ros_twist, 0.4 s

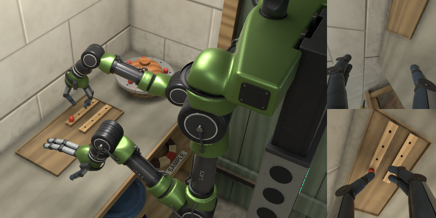R 709 -20 99, -1 -1 -100, -86 -51 1, 29, tips 0 -24 145, 12 22 147, -12 22 147. L 510 307 179, 87 18 -46, -45 -9 -89, 126, tips 0 75 145, 12 -74 147, -12 -74 147. Base. Camera -177 935 1180, 35 -67 -65, -86 -50 4

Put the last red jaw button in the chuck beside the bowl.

right_twist: {linear: {x: 0.033, y: 0.058, z: -0.061}, angular: {x: 0.01, y: 0.00, z: 0.04}}
right_gripper: {position: 0.029}
right_thumb: {thumb_x: 0.000, thumb_y: 0.000, thumb_z: 0.000}
right_index: {index_x: 0.000, index_y: 0.000, index_z: 0.000}
right_middle: {middle_x: 0.000, middle_y: 0.000, middle_z: 0.000}
left_twist: {linear: {x: 0.000, y: 0.001, z: 0.000}, angular: {x: 0.00, y: 0.00, z: 0.00}}
left_gripper: {position: 0.126}
left_thumb: {thumb_x: 0.000, thumb_y: 0.000, thumb_z: 0.000}
left_index: {index_x: 0.000, index_y: 0.000, index_z: 0.000}
left_middle: {middle_x: 0.000, middle_y: 0.000, middle_z: 0.000}
cmd_vel: {linear: {x: 0.000, y: 0.000}, angular: {z: 0.000}}
